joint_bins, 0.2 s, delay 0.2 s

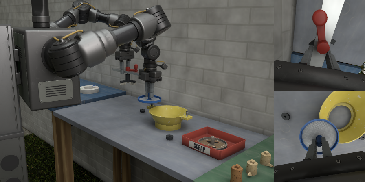R joints 109 -5 -114 79 -68 23 -20, 540 8 141, -1 0 -100, 26 -97 0, 14. L joints 121 33 -132 85 -69 28 62, 586 356 197, 0 0 -100, -97 -25 0, 35. Torso joints 696. Base. Camera -201 -1178 508, 48 84 -24, 87 -49 0

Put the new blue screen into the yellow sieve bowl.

128 136 122 122 129 130 114 17 128 128 128 128 128 128 128 61 128 128 128 128
